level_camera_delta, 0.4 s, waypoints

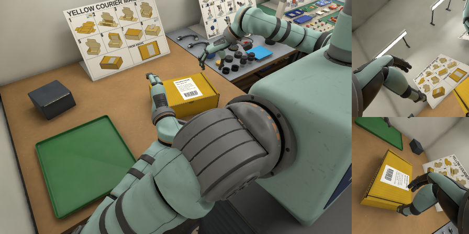R 135 497 738, 0 100 0, -100 0 7, 49, tips 13 9 104, 18 70 105, 3 70 105. L -67 460 559, -33 47 82, 15 88 -45, 69, tips 13 1 105, 18 -80 106, 4 -80 106. Base. Camera 647, 0 72 69, 100 0 0

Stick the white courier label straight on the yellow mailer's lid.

R544480548500501499526t500484500i500515500m500516500 L500499501500500500512t500510499i500492499m500491500 B500500500
